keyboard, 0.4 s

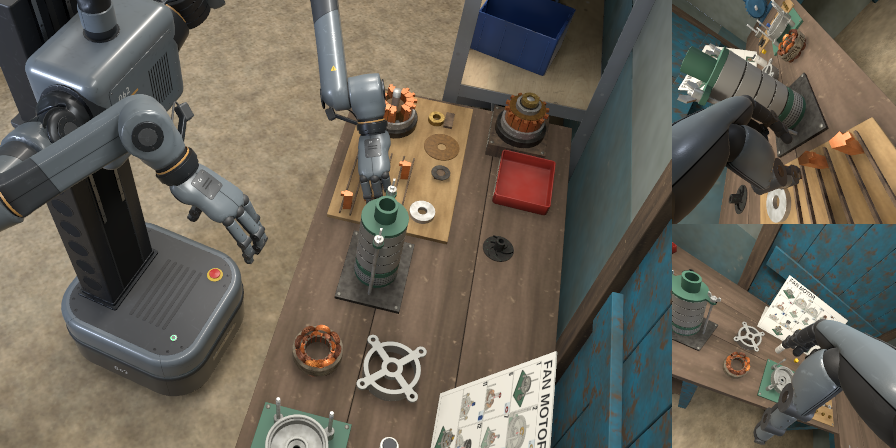R -125 958 700, 0 100 0, 91 0 -41, 96, tips 17 -13 122, 29 106 123, 6 107 125, -18 107 121. L 154 1249 1026, 26 97 -6, 3 5 100, 17, tips 17 -23 123, 26 -70 125, 6 -43 75, -13 -40 66. Base. Camera 2143, 4 80 60, 100 -5 0

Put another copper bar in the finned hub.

L> f5 x1 thumb 0 -1 0 index 0 3 0
